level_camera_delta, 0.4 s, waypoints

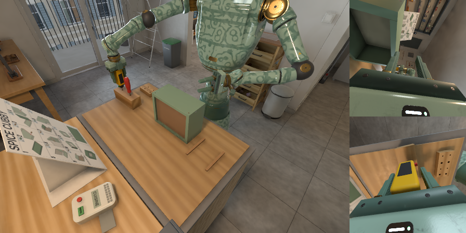R -343 537 918, 0 100 0, 66 0 75, 66. L 125 456 705, -93 0 -36, 0 -100 -1, 44. Base. Camera 704, 0 68 73, 100 1 0

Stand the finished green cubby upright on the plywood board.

R500496501500500500500 L500500500 B500500500
